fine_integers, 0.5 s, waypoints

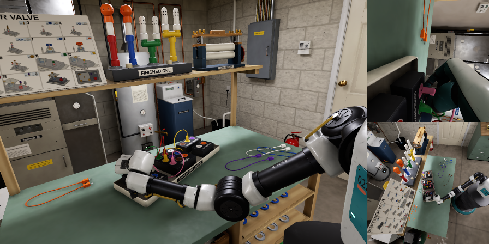R 699 -393 70, 11 -75 -65, 99 8 8, 1, tips 7 38 123, 15 63 127, 7 45 63, -10 43 56, -22 42 51. Base. Camera 284 299 547, 23 -92 -32, -97 -22 -6
69868,-39266,7037,16458,17174,-6734,134,692,3768,12263,1538,6314,12706,687,4490,6333,-991,4315,5604,-2206,4181,5055,0,0,0

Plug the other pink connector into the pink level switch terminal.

70241,-39755,8947,16478,17205,-6808,931,1432,2933,12381,1516,6461,12503,692,4247,7049,-988,4186,6141,-2096,3859,5621,0,0,0
